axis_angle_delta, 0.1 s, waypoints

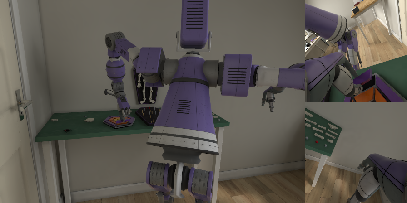R 360 -406 161, 0 0 -100, 98 17 0, 72, tips 15 -12 123, 15 106 124, 6 44 74, -10 40 66. L 207 415 49, 0 0 -100, 67 75 0, 9, tips 15 -30 124, 15 -62 125, 7 -45 63, -10 -42 56. Base. Camera -877 -96 469, 93 27 -25, 29 -96 1

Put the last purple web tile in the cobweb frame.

right position: 0.0 0.0 0.1; rotation: 0.79 -0.61 0.00 0.1; gripper: 7.1; thumb: 0.0 0.0 0.0; index: 0.1 0.0 0.0; middle: 0.0 0.0 0.0; ring: 0.0 0.0 0.0
left position: -0.1 -0.2 -0.3; rotation: 0.06 -0.08 -1.00 2.2; gripper: 0.0; thumb: 0.1 -1.4 -0.4; index: 0.2 1.2 -0.4; middle: 0.0 0.0 0.0; ring: 0.0 0.0 0.0
base: 0.0 0.0 0.0
